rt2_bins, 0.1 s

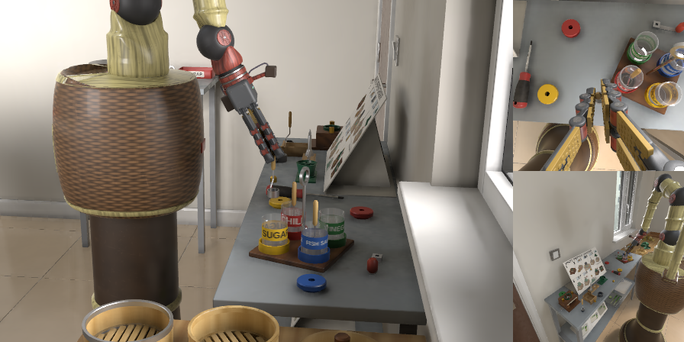R 399 -277 184, 46 2 -89, 5 -100 0, 8. Camera 472 -1832 603, -7 96 -29, 100 7 1

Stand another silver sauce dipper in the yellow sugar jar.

0 127 111 134 129 128 117 255
